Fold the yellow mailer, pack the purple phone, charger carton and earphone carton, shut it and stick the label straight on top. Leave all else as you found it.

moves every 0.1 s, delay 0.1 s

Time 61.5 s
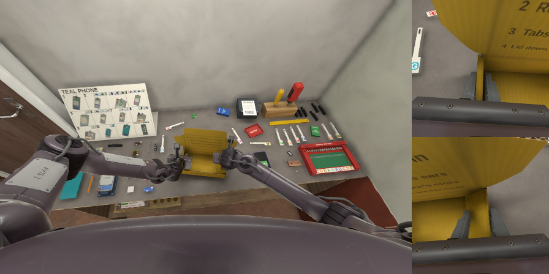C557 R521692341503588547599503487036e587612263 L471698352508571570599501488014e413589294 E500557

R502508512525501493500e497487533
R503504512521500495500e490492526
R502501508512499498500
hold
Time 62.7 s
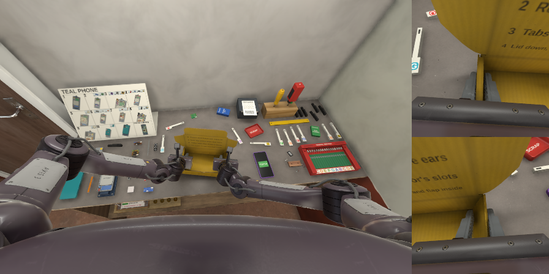C557 R524694346506571570600500491015e587608272 L472698351508571570599501488014e413589294 E500557

R502500501500500500500
R501502501
R501503501500501499494 L501503497
hold
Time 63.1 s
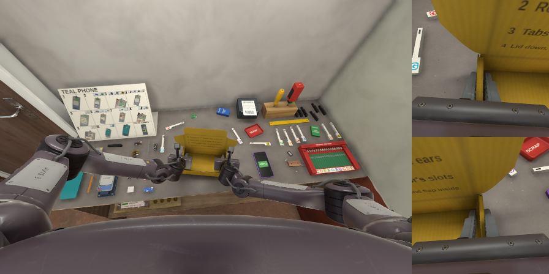C557 R525694347506571570600500491014e587608273 L472698352508571570599501488014e414589294 E500557

hold
hold
hold
hold
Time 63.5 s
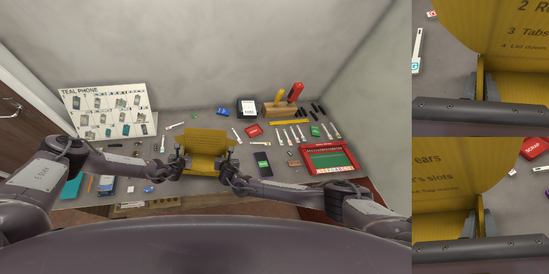C557 R525695347506571570600500491013e588608273 L472698352508571570599501488014e414589294 E500557

R500503501
hold
hold
hold
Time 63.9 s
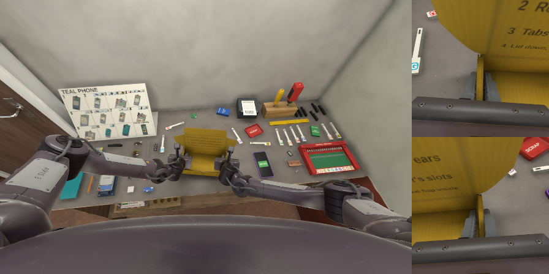C557 R525695347506571570600500491013e587608273 L472698352508571570599501488014e413589294 E500557

hold
hold
hold
hold
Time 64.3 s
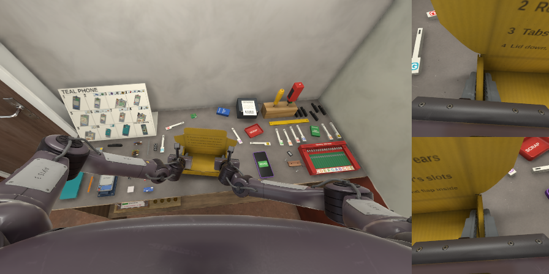C557 R525695347506571570600500491012e587608273 L472698352508571570599501488014e413589294 E500557

hold
hold
hold
hold
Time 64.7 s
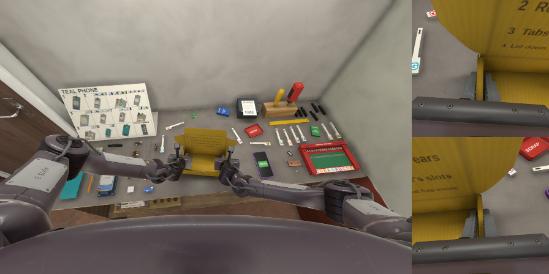C557 R525695347506571570600500491012e587608273 L472698352508571570599501488014e413589294 E500557

hold
hold
hold
hold
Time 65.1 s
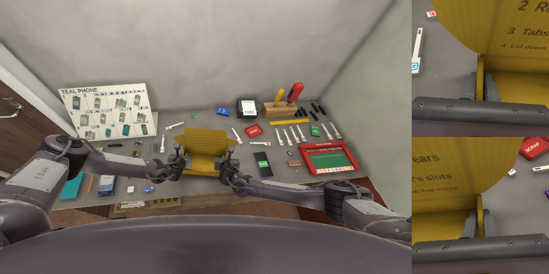C557 R525695347506571570600500491011e587608272 L472698352508571570599501488014e413589294 E500557

R499502501501500500495
R499501501
hold
hold
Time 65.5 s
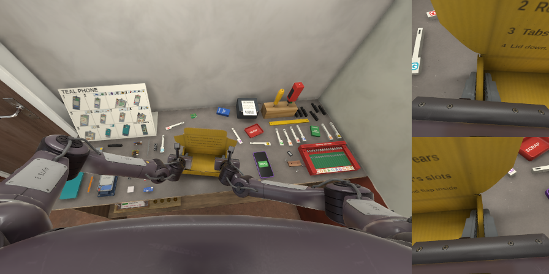C557 R525695346506571570600500491010e588608272 L472698352508571570599501488014e413589294 E500557

hold
R498501500501501499500
hold
R498501500501501500504
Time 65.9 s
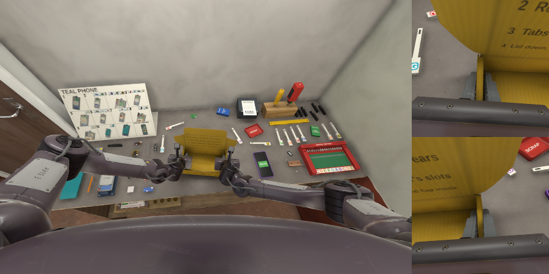C557 R525695346506571570600500491009e588608272 L472698352508571570599501488014e413589294 E500557

hold
hold
hold
hold
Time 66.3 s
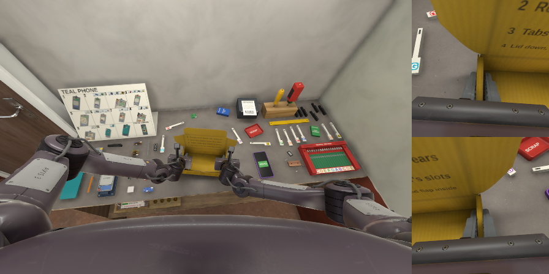C557 R525695346506571570600500491009e588608272 L472698352508571570599501488014e413589294 E500557

R498507500501501499506
R498513500
R499519500
R499524500
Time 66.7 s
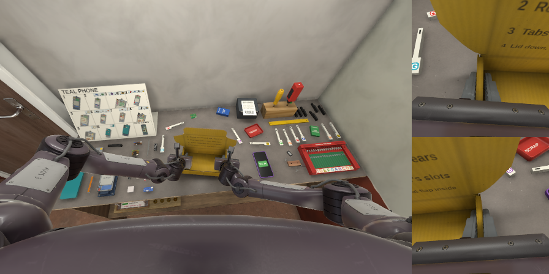C557 R525697348507570572600500491010e586609274 L471698353508571570599501489014e414589295 E500557

R498521499
hold
R498516499500500499500
R498515499500500499506
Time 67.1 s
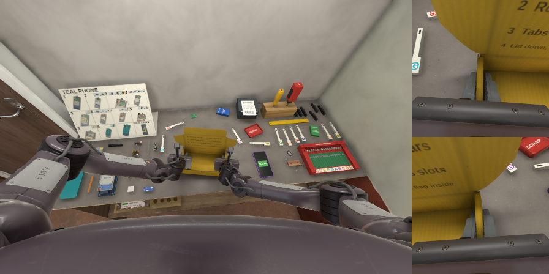C557 R525698348507571570600500491010e585609273 L471698353508571570599501488014e414589295 E500557

hold
hold
R499515499501500498516 L501503498500501499512
R499516499500500496500
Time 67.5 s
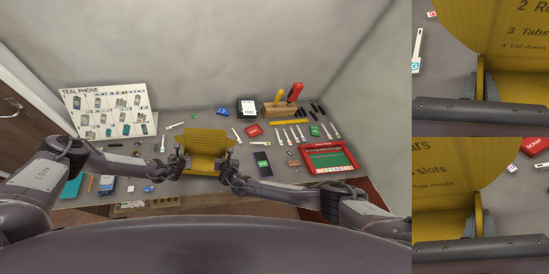C557 R525698348507572569600499491026e585609273 L472698353508571570599500488014e413589295 E500557

R500514499501501494500
R500514500502501493500
hold
R499512501
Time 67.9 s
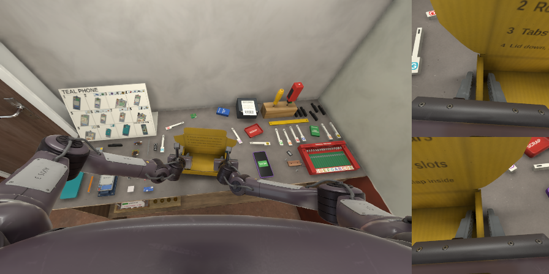C557 R525699348510573567599493492026e584609274 L472698353509571570599500488026e413589295 E500557

R498509501504501500500 L500500498
R498505501505501502500 L500497498
R498502501505502503500e497499503 L500497499501500500500
R498499501504502503500
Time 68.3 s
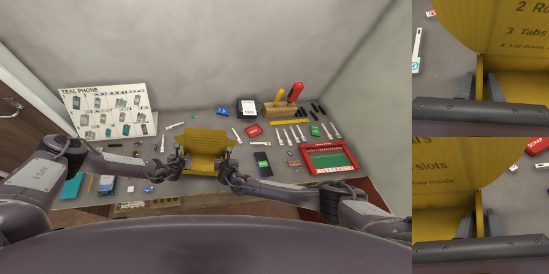C557 R525698346507573568600498491026e586609272 L472697351509571570599500488026e413588294 E500557

R498500500504501502500
hold
R500501499
hold
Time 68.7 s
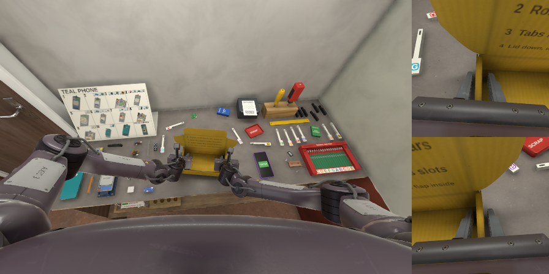C557 R525698347506571570600500491026e586608272 L472697351509571570599500488026e413588293 E500557

hold
R500502498
hold
L500500498
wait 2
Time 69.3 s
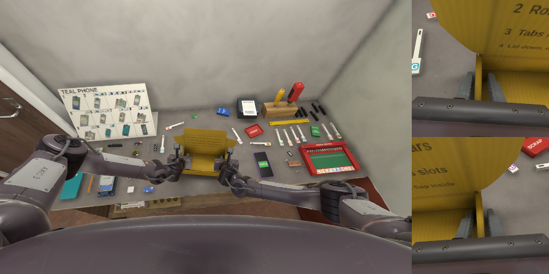C557 R525698347507571570600500491026e586609272 L472697350509571570599500488026e413588293 E500557

hold
R500494495500500500540 L499491497500500500503
R500483492500500500540 L499481493
R503469489500500500540 L498467489500503501500
